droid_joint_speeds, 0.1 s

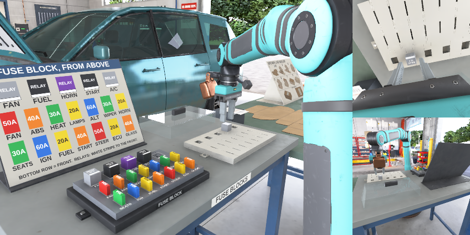R joints 52 9 93 0 79 -42, 481 -541 70, 0 0 -100, 18 98 0, 42. Camera 123 389 354, 51 -81 -28, -85 -53 1

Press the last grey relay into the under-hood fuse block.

[0.00, 0.01, 0.11, 0.00, -0.12, 0.00, 0.62]
